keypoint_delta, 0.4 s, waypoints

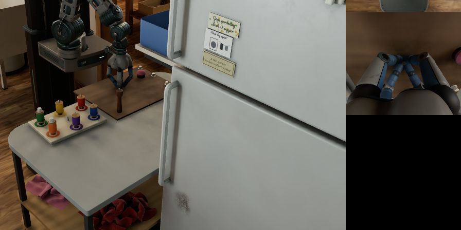R -181 959 1746, 0 100 0, 100 0 2, 10, tips 0 -14 157, 15 0 157, 0 15 157, -13 0 157. Camera 988, 4 54 84, 100 -7 0

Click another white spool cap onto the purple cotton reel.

R488466470510499500490499499t500506497i490500495m500490495r511500494
